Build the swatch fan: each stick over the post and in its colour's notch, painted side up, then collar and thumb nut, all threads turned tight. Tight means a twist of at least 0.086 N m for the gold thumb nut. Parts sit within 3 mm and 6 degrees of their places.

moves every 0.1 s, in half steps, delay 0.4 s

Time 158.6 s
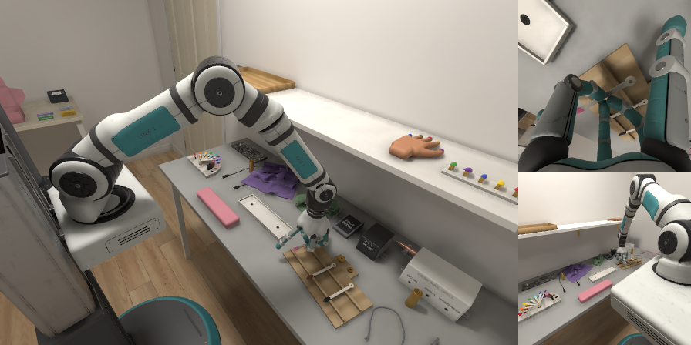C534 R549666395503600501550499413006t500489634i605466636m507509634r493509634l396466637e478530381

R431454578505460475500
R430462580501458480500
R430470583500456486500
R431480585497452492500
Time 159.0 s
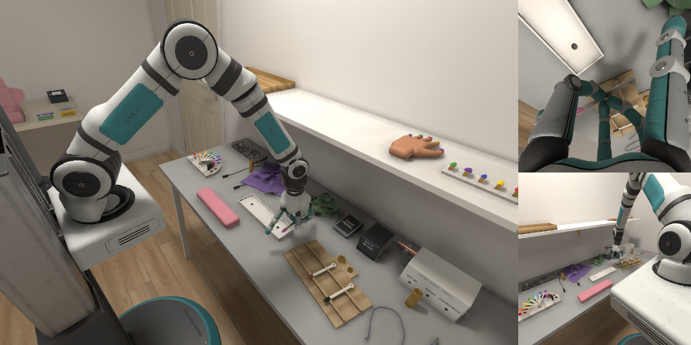C534 R536654410520598506569490428006t500489634i605466636m507509634r493509634l396466637e462514387

R429488586495450496500
R429492586493450497500
R428496584493450497500
R428498584493448497500
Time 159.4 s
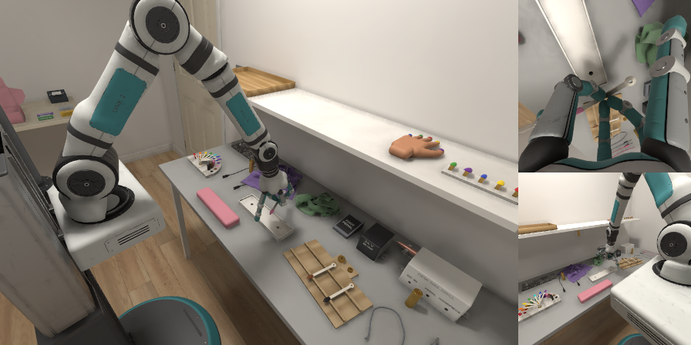C534 R522648429528595514587481455006t500489634i605466636m507509634r493509634l396466637e450507391

R429500586492446495500
R429498586494446494500
R429498586496446493500
R429498586496446493500
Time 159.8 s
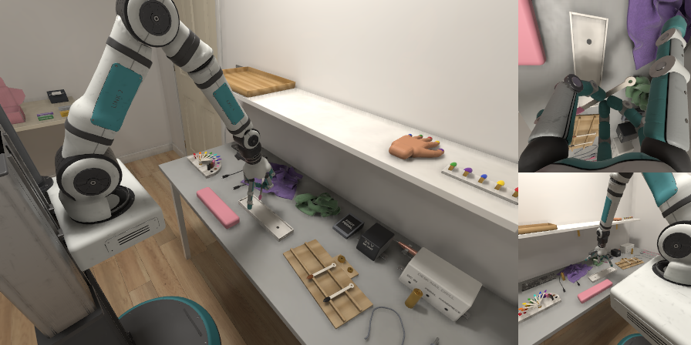C534 R506647448525595519597477492006t500489634i605466636m507509634r493509634l396466637e443505398

R429498586496446493500
R428498584496448493500
R428500584496448493500
R428500584497450492500
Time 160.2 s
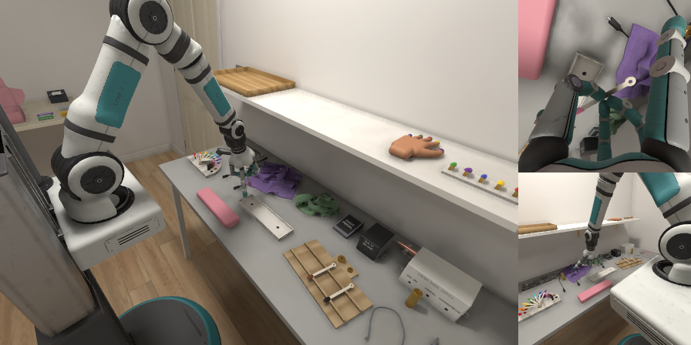C534 R491647467521595523590472532006t500489634i605466636m507509634r493509634l396466637e438506406

R431502585498450494500
R431510585493452497500
R431516585487454499500
R431522585482458502500
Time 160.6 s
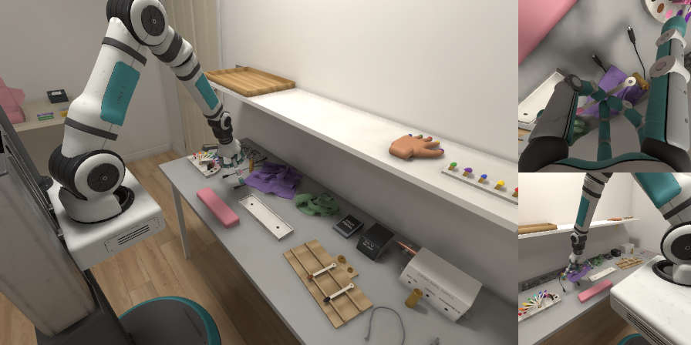C534 R475647486517595527569469565006t500489634i605466636m507509634r493509634l396466637e432508414

R433526584476460503500
R436534582473462506500
R437538579472466508500
R441540571478472507500
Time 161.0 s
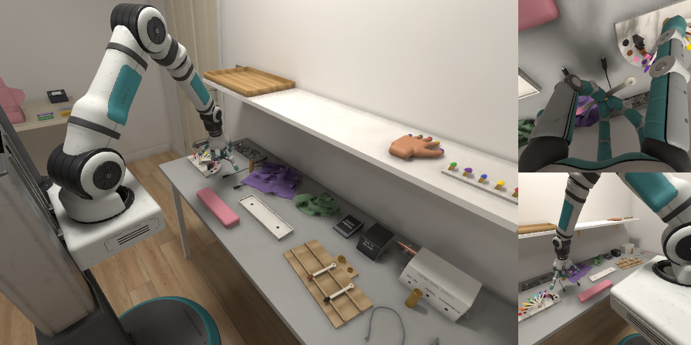C534 R460651505509597522543476587006t500489634i605466636m507509634r493509634l396466637e429516425

R449538561486476504500
R467534540492484503500
R484526520498492501500
R494514506
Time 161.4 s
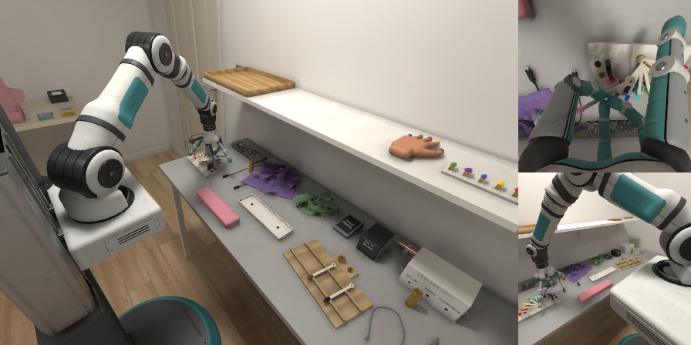C534 R446660522501600504519496598006t500489633i605466636m507509634r493509634l396466637e425534442

hold
R501498497500500500500
hold
hold
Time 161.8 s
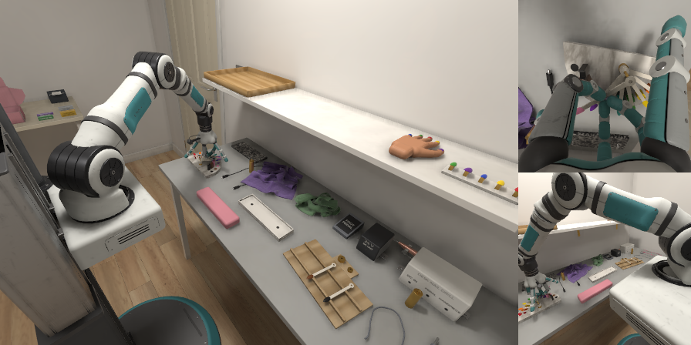C534 R441666528500600500511500599006t500489633i605466636m507509634r493509634l396466637e423543447

R501496497
hold
R501496494
R501496494
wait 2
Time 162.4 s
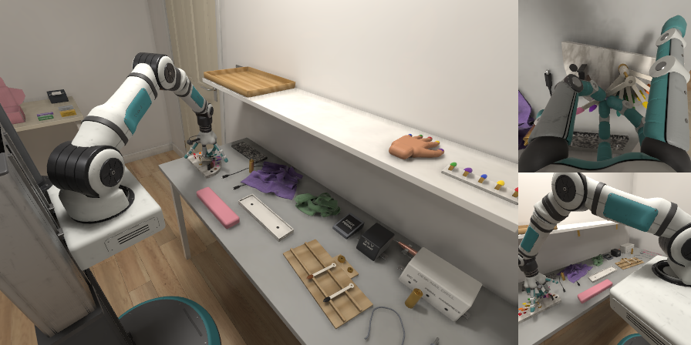C534 R441666528500600500511500599006t500489633i605466636m507509634r493509634l396466637e423543447

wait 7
R501500497
R501502497
R499504498
R499504498
hold
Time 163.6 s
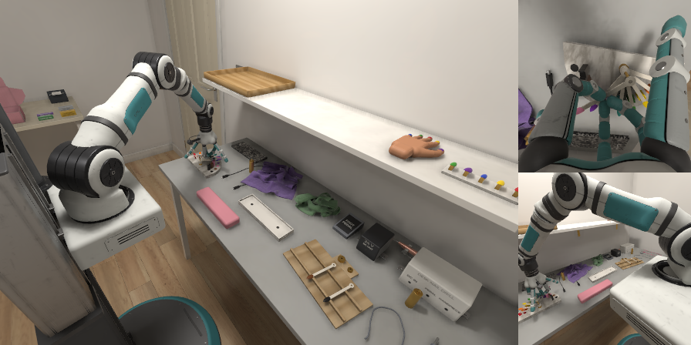C534 R441666528500600500511500599006t500489633i605466636m507509634r493509634l396466637e424543447

R501500497
hold
R500500496
hold
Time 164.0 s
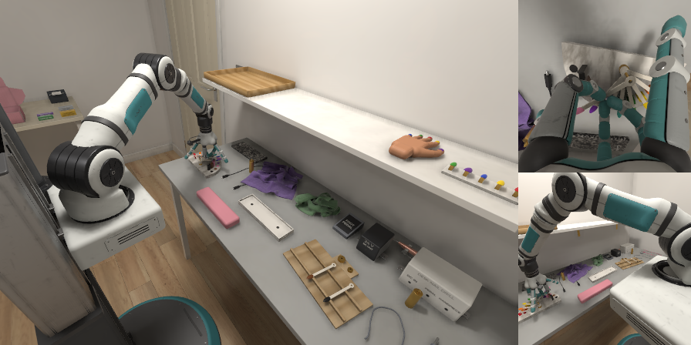C534 R441667528500600500511500599006t500489633i605466636m507509634r493509634l396466637e424544447

hold
hold
hold
hold
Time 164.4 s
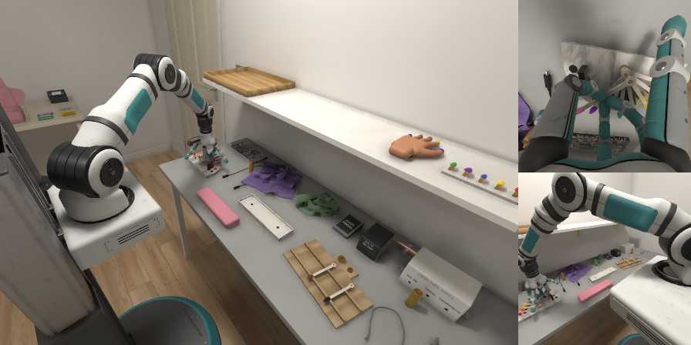C534 R441667528500600500511500599006t500489633i605466636m507509634r493509634l396466637e424544447

Ri502499498m499498498r503497497
hold
hold
hold
R501498497
R501500497
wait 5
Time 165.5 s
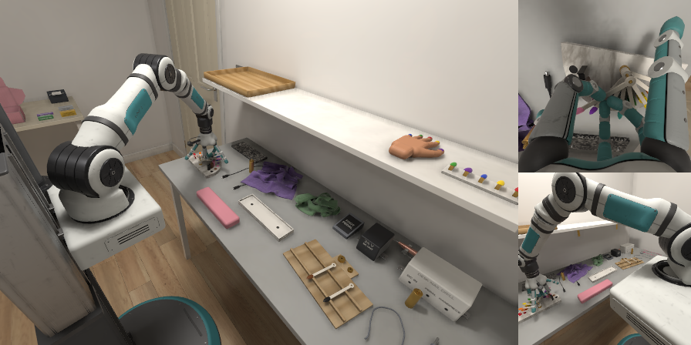C534 R441668528500600500511500599006t500489633i604466637m507509634r493509634l396466637e424544447

hold
R499504498504500500500
R501508497506500498500
R500510496506500498500
R501510497507500500500
R500512496
R501512497
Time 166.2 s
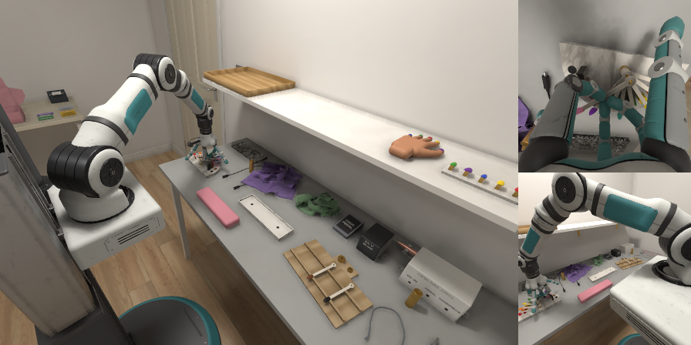C534 R441669528501600502511498599006t500489633i604466637m507509634r493509634l396466637e424544447

R499508498502500499500
hold
hold
hold
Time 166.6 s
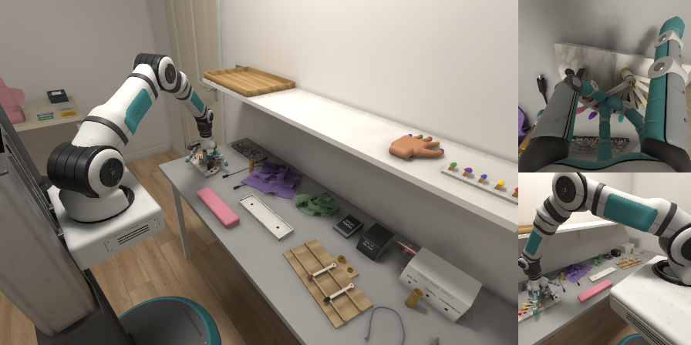C534 R441672528500600505511495599006t500489633i604466637m507509634r493509634l396466637e424544447

Rt500503498i502499498m499498499r501497498
Rt500501499i501500499m500499499r500499499
Rt500499500i501500500m500501500r500501500
hold
Rt500498500m501501500r499501500
Rt500496500i504498496m502503500r498503500l496499497
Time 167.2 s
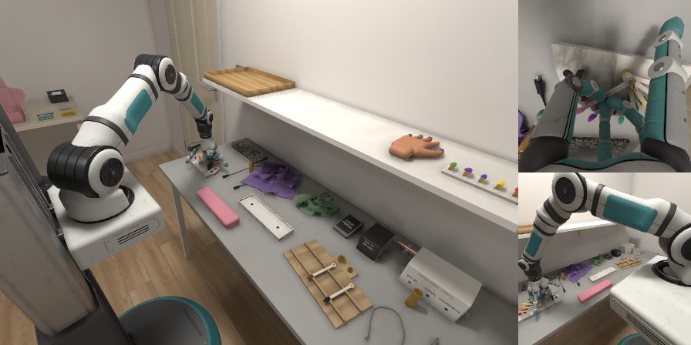C534 R441673528501600505511494599006t500489633i603467638m507509634r493509634l396466637e424544448

Ri506498495m502503499r498502499l494498495
Ri507498494m501502499l493498494
Rt500499499i506498495
Rl497499497
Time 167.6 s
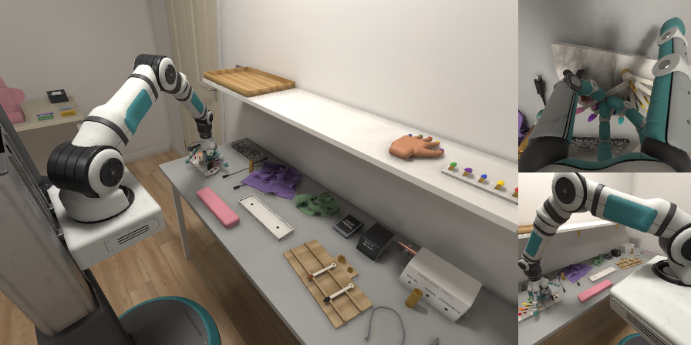C534 R441673528501600505511495599010t500487633i605466636m508510634r492510634l395466636e424544448

Ri502499498l498499498
hold
hold
R505478490500502500500
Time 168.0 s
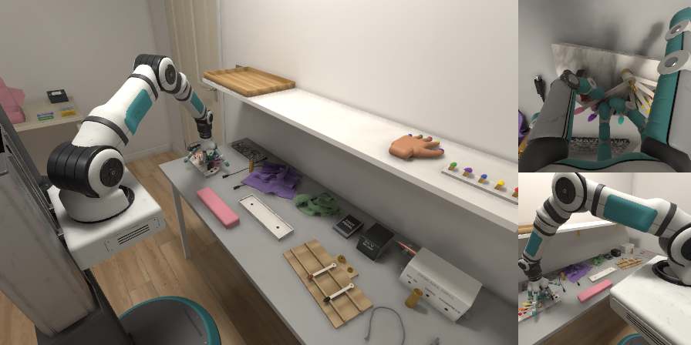C534 R441673528501600505511495599014t500485632i612464630m509512633r491512633l388464630e424544448

R513460480503506501500
R529446460507512500500
R544444439512520497500
R554440425518526495500
R558442420523528495500
R560446416523532495500
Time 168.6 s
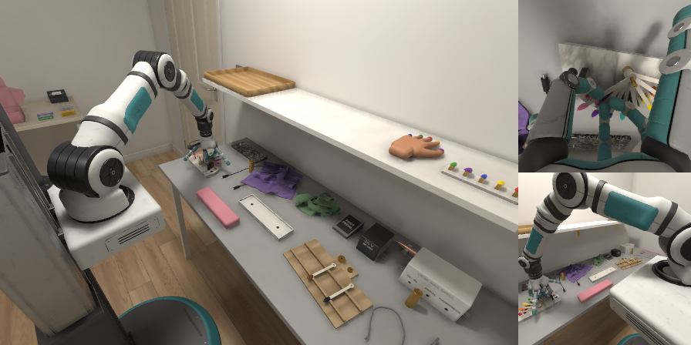C534 R443667525501600507514493599014t500485632i612464629m509512633r491512633l388463629e425537443

R562454415521534496500
R564464414518536498500
R564472411512538500500
R566480410505542504500
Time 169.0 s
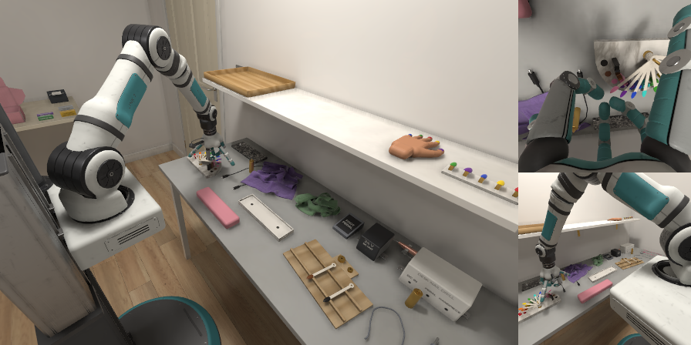C534 R455655510507598521533478592014t500485632i612463629m509512633r491512633l388463629e428518428

R568486409502542506500
R569492408502544506500
R569496408502544506500
R569498408503546505500
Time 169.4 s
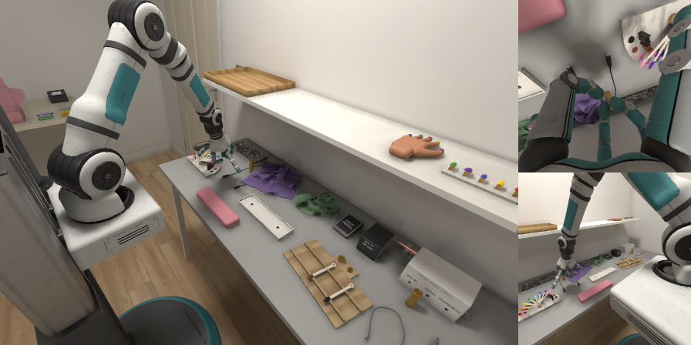C534 R469648492515595529556468576014t500485632i612463629m509512633r491512633l388463629e431509415

R570500410503546505500
R569498411503548505500
R568498409503548505500
R568498406505548504500
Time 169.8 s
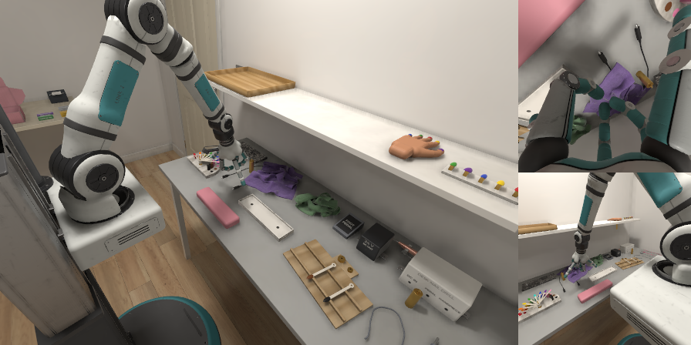C534 R484647472519595525579470553014t500485632i612463629m509512633r491512633l388463629e436506406

R569498408505548504500
R569498408505548504500
R569498408505548504500
R568500409505548504500
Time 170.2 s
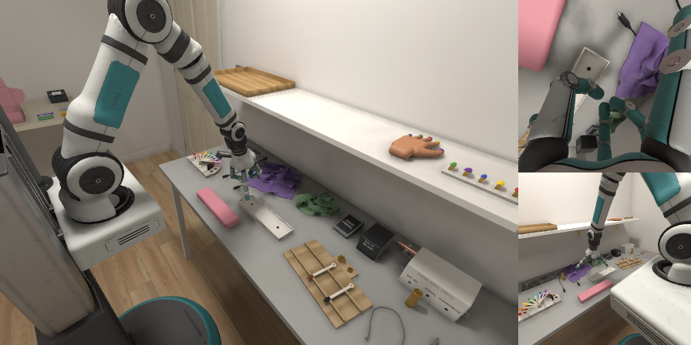C534 R499647453523595521594473520014t500485632i612463629m509512633r491512633l388463629e441505399

R569500411506546501500
R569498411506546501500
R568500409506546501500
R569504408506544501500
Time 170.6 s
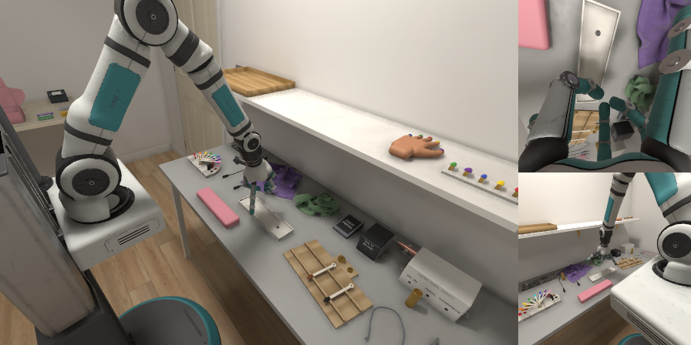C534 R515647433526595516596476484014t500485632i612463629m509512633r491512633l388463629e447505392

R568512409506540501500
R567520412503540505500
R566528415501538513500
R565536416500536522500
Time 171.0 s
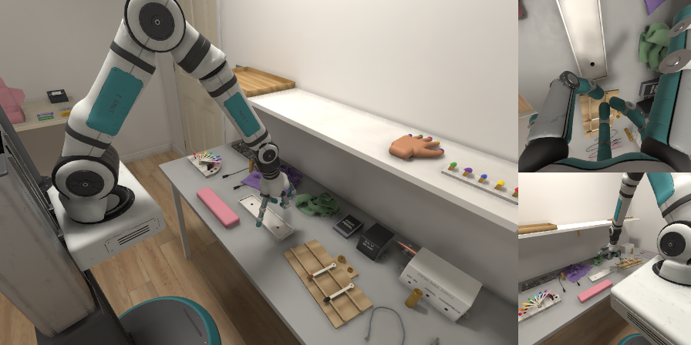C534 R530647414529595511585480452014t500485632i612463629m509512633r491512633l388463629e454507385

R563544417498534527500
R562550420497532528500
R558554424496528527500
R551554434499524520500
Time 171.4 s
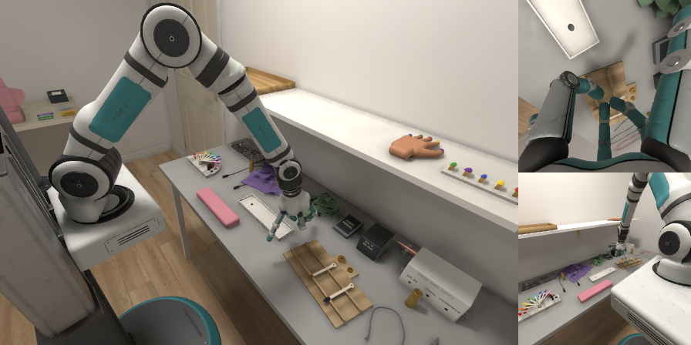C534 R544653395524597505569487429014t500485632i612463629m509512633r491512633l388463629e466516379

R542550447499518513500
R524542468499510506500
R509532487500504500500
R499516498
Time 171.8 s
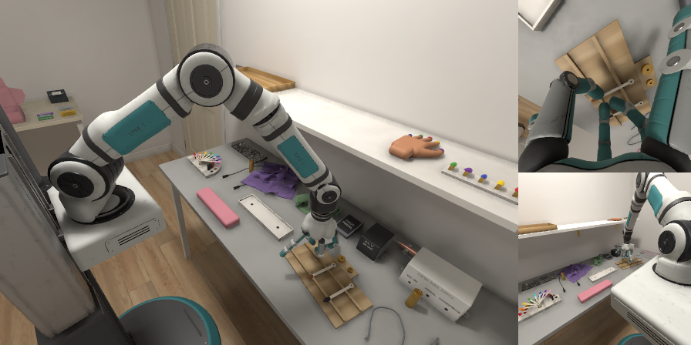C534 R557664378504600500552498415014t500485632i612463629m509512633r491512633l388463629e482534372

hold
hold
hold
hold
